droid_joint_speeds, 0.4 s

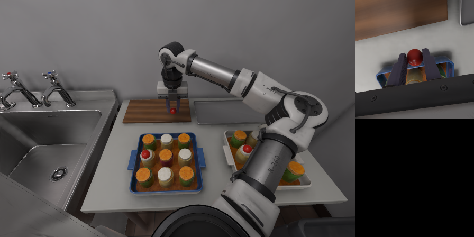R joints 28 103 -78 106 -74 97 -123, 655 216 116, 0 1 -100, 41 -91 0, 28. Torso joints 595. Base. Head 22 45. Camera 245 30 509, 66 26 -71, 37 -93 0

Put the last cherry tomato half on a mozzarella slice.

[0.51, -0.03, 0.25, 0.77, 0.19, -0.01, 0.29, 0.76, 0.000, 0.000, 0.000, 0.000, 0.00, 0.00]
